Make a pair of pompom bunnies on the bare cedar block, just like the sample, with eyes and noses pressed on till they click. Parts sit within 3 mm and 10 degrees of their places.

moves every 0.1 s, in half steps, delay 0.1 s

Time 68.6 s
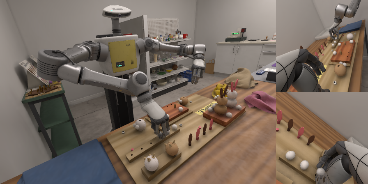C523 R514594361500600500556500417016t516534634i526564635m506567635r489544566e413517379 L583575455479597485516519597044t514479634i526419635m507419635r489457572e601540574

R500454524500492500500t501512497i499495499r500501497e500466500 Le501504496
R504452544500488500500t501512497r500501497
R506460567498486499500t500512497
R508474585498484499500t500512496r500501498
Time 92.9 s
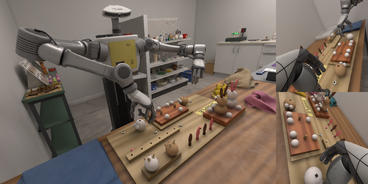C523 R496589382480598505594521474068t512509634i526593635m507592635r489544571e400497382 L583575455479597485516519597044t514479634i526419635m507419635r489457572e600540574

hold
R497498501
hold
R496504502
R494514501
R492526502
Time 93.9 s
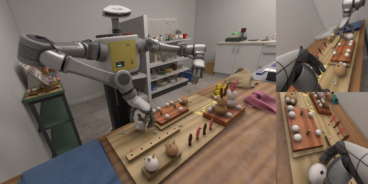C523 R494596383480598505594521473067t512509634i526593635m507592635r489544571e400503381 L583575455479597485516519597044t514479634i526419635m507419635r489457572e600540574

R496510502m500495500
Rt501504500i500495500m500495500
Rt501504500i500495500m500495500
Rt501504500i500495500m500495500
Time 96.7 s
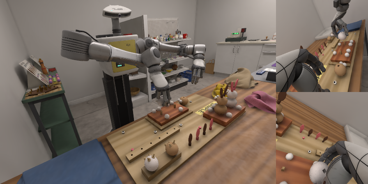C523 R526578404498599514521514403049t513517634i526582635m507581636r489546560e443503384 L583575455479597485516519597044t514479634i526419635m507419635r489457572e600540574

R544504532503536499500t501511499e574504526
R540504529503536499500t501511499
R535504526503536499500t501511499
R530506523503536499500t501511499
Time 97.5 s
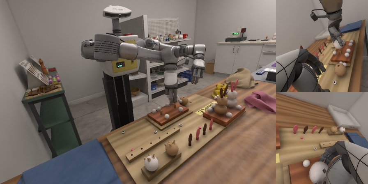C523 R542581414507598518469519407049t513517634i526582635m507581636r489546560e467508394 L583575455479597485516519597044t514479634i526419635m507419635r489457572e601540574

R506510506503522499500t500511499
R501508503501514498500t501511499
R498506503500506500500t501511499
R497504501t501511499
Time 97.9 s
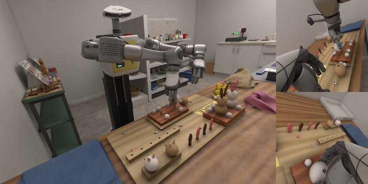C523 R543583415510598518458521412049t513516634i526582635m507581636r489546560e469510395 L583575455479597485516519597044t514479634i526419635m507419635r489457572e601540574

Rt501512499
Rt501512499
Rt501511499
Rt500511499
Rt500511499
R497496501t501511499
Rt501512498
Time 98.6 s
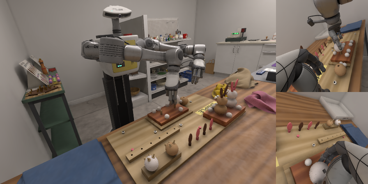C523 R543584415509598518458520412049t513516634i526582635m507581636r489546560e469511395 L583575455479597485516519597044t514479634i526419635m507419635r489457572e601540574

Rt501512498
Rt500511499
Rt500511499m500494498
Rt500511499
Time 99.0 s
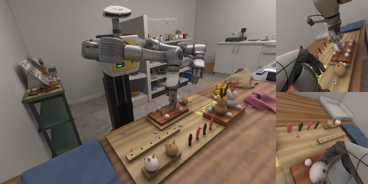C523 R543584415509598518458520412049t513517634i526582635m507581636r489546560e469510395 L583575455479597485516519597044t514479634i526419635m507419635r489457572e601540574

Rt501511499
Rt501511499m500495499
Rt501511499
R497500501501500503500t501511499
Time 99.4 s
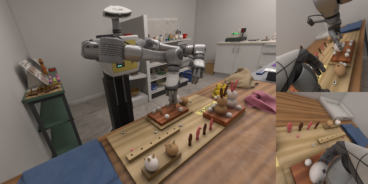C523 R543584415509598518458520412049t513516634i526582635m507581635r489546560e469510395 L583575455479597485516519597044t514479634i526419635m507419635r489457572e601540574

R497502501499500504500t501512499
R497504501498500503500t501512499
R497506501t501511499
R497508501t501511499
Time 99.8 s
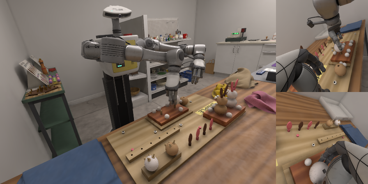C523 R543585415507598518458519411049t513516634i526582635m507581635r489546560e470511396 L583575455479597485516519597044t514479634i526419635m507419635r489457572e601540574

R497506501t501511499
R497504501t501511499
R497502501t501511499
Rt501511499
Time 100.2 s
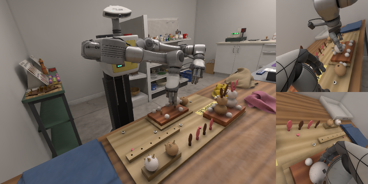C523 R543586415507598517458519411049t513516634i526582635m507581635r489546560e471512396 L583575455479597485516519597044t514479634i526419635m507419635r489457572e601540574

Rt501512499
Rt501512499
Rt501511499
R496500502t501511499 L492500497501498498500t499504500i500496500m500497500
R497502501t501511499 L483506489504494498500t499507500i500493500m500493500
R497508501500502500500t501511499 L472514477506490494500t498510500i500490500m499490500
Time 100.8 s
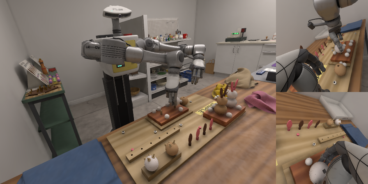C523 R543587415507598517458519411049t513516634i526582635m507581635r489546560e471512396 L582576454480597486514517597051t513483634i526415635m507415635r489457572e601542573

R496512499t501511499 L458522462511484491500t499508500i500492500m499492500
R496514499501502498500t501512499 L446528454513480487500
R496514499t501511499 L442532449513476484500
R497512501t500506500i499497500m500497500 L441532448513476484500
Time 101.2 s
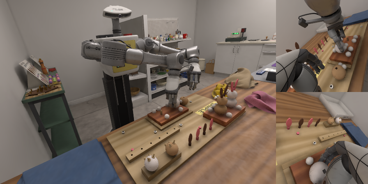C523 R543590415507598518456519412049t513516634i526582635m507581635r489546560e471514396 L574581447487599492504509600067t512490634i526408635m506408635r489457572e601549563

R497506501t500501500i500501500m500501500 L442530449513476485500
Rt500499500 L450524459510480485500
L464516471507486490500
R497494501t500499500i500501500m500501500 L478508486504492493500
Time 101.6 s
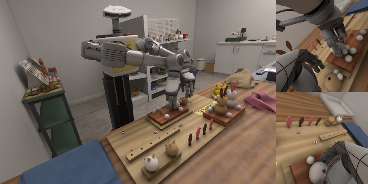C523 R543591415507598518456519412052t513515634i526583635m507582636r489546560e471515396 L563588437499600500487500599067t512491634i526407635m506408635r489457572e597563539

R497486501t500499500 L489504495
R495474497t499496500i500505500m500505500e497480498
R493462493t499495500i500507500m500508500r500498505 L497498501
R488458489501496498500t500497500r500499506
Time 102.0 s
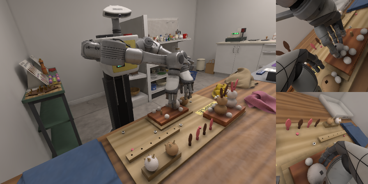C523 R542587414508598518456519412058t512512634i526586635m507586636r489546561e470513396 L562588436500600500486500599067t512491634i526407635m506408635r489457572e597564537

R478462486499488497500r500499506
R466466479499480494500t500501500r500499506
R452474478497472493500
R445480475496468492500r500499503
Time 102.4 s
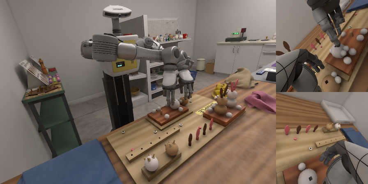C523 R536579410509598518470519407064t512511634i526590635m507591636r489544570e460506390 L562588436500600500486500599067t512491634i526407635m506408635r489457572e597564537

R445484475497466491500
R444484472497466491500
R444484472496466492500e412486473
R443484474496466492500e407486476
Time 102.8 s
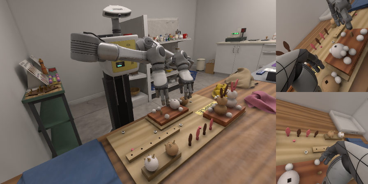C523 R524576404511598517496517402064t512511634i526591635m507591636r489543571e441504383 L562588436500600500486500599067t512491634i526407635m506408635r489457572e597563537

R443482474497466491500e400490481
R443484474497466491500
R443482474496466492500
R443482474496466492500
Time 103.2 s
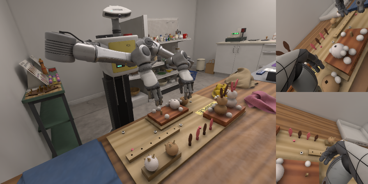C523 R513573398512598517522514403064t512511634i526591635m507591636r489543571e420502380 L562588436500600500486500599067t512491634i526407635m506408635r489457572e597564537

R444484472497466491500
R444484472495466489500
R445482475494466491500e400488517
R445484475494466491500
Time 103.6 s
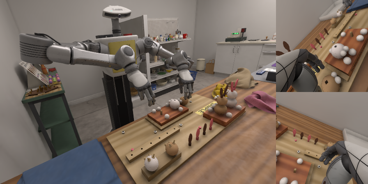C523 R502570393514598516544508411064t512511634i526591635m507591636r489543571e402501381 L562588436500600500486500599067t512491634i526407635m506408635r489457572e597564537

R446484473494466491500
R443484474496466492500
R445482475495466489500
R446482473495466489500
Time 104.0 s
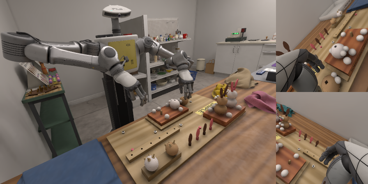C523 R489566387517597515568500427064t512511634i526591635m507591636r489543571e376498389 L562588436500600500486500599067t512491634i526407635m506408635r489457572e597563537

R446482473494466491500
R446484473494466491500
R445484475494466491500
R446484473493466493500
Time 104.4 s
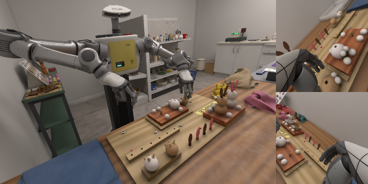C523 R479563381519597515583493445064t512511634i526591635m507591636r489543571e364494397 L562588436500600500486500599067t512491634i526407635m506408635r489457572e597563537

R446482473493466493500
R446482473493466493500
R449484475492468494500
R459486482493472496500
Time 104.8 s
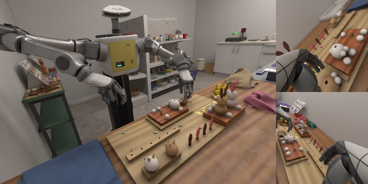C523 R468560375521597515593485467064t512511634i526591635m507591636r489543571e356488405 L562588436500600501486500599067t512491634i526407635m506408635r489457572e597563537

R471490490497480498500
R483492496498488499500
hold
hold
